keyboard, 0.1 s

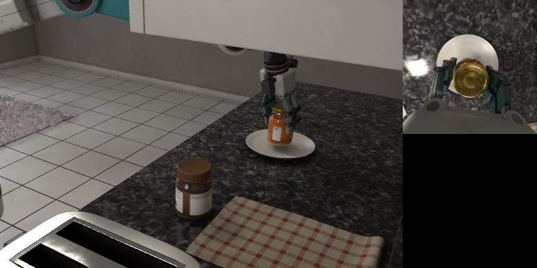R 240 441 1106, 21 97 15, 59 0 -81, 69. Camera 533, 1 40 91, 100 -2 0

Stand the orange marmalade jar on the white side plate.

> f6 w1 x10
